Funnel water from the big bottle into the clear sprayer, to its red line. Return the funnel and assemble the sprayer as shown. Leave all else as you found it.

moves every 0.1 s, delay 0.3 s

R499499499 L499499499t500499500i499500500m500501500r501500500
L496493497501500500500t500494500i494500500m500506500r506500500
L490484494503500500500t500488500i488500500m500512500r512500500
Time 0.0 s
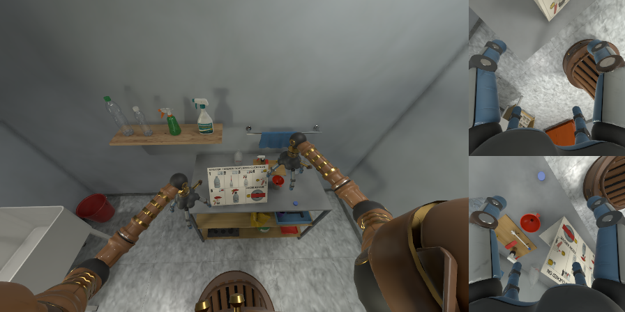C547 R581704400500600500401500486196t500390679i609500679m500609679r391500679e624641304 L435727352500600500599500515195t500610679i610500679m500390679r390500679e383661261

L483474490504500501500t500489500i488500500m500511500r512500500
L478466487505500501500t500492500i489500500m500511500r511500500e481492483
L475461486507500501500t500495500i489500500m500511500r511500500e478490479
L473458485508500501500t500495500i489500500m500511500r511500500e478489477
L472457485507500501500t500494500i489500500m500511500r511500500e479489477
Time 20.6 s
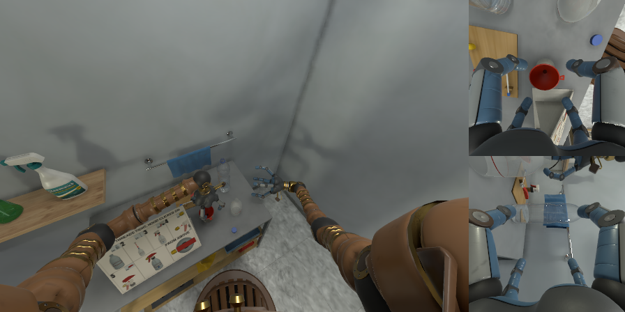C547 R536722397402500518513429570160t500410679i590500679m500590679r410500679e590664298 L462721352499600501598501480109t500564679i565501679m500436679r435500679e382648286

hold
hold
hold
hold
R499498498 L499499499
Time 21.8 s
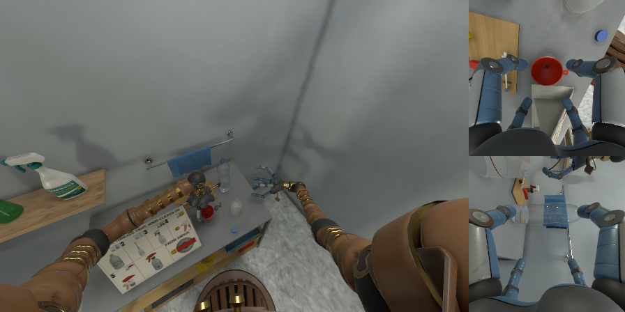C547 R536722396402500518513429570160t500410679i590500679m500590679r410500679e590664298 L457722351499600500599500485109t500564679i565501679m500436679r435500679e379649281

L499517499501499500500e503503498
L500519499501499499500e503503499
L500519499
L500516499
L499513499
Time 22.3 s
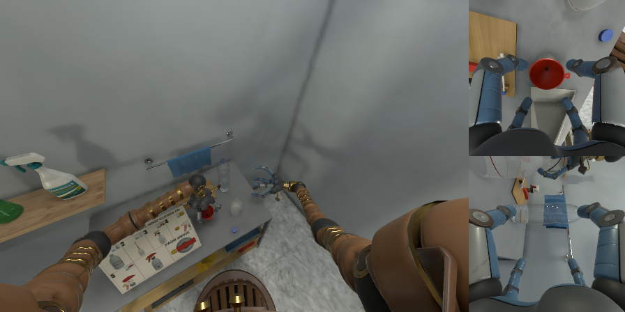C547 R536722396402500518513430570160t500410679i590500679m500590679r410500679e590664298 L457728351499600500599501485109t500564679i565501679m500436679r435500679e380651280

L499510499
L499507499
hold
L500500498
Lt500498500i497499500m500503500r503500500
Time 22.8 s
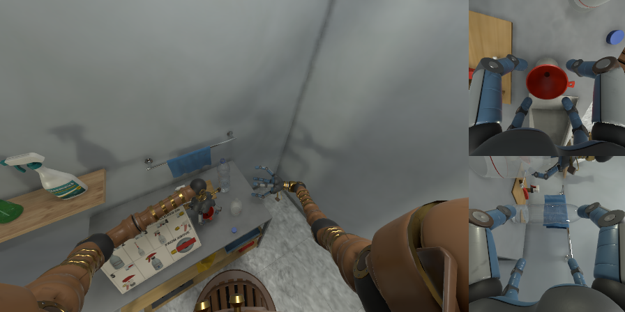C547 R536722396402500518513430570160t500410679i590500679m500590679r410500679e590664297 L457737351500600500599500486109t500564679i565501679m500436679r435500679e382653279

L500500499t500492500i492499500m500508500r508500500
Lt500488500i488500500m500512500r512500500
Lt500497500i498500500m500502500r502500500
Lt500497499i494500499m500506499r506500499
Lt500498500i498500500m500502500r503500500
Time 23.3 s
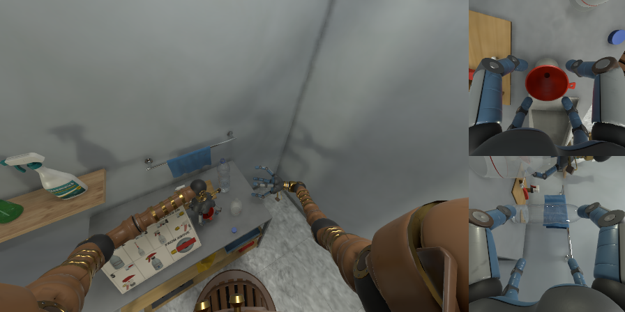C547 R536722396402500518513430570160t500410679i590500679m500590679r410500679e590664298 L457738351500600500599500486104t500562679i562500679m500438679r438500679e382653278

Lt500496500i495500500m500504500r505500500
Lt500496500m500503500
Lt500499499i497500499r503500499
Lt500496499i492500498m500508498r508500498
Lt500493498i488500497m500512497r512500497
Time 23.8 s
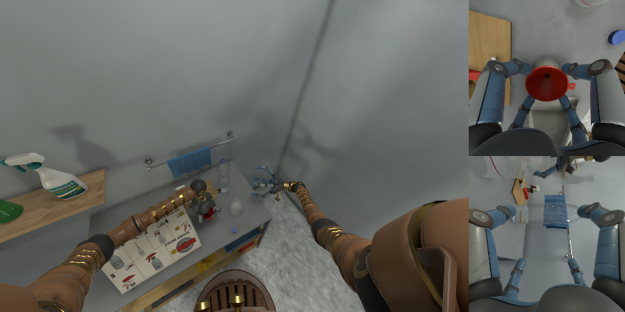C547 R536722396402500518513430570160t500410679i590500679m500590679r410500679e590664298 L457738351500600500599500486089t500554679i554500679m500446679r446500679e382653278

Li489500497
Lm500510498
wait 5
L500488499
L500476499e495493506
L499472499e494491508
L500472499e496493508
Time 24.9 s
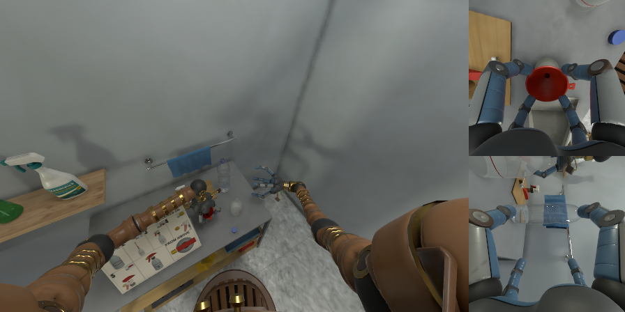C547 R536722396402500518513430570160t500410679i590500679m500590679r410500679e590664297 L457738351500600500599500486084t500552678i552500678m500448678r448501678e382653278

L505470500500501500500e499493511
L512468502500503500500e504492517
L525468505499506500500e512491527
L538469507499508500500e521491535
L543469509500508501500e527489539
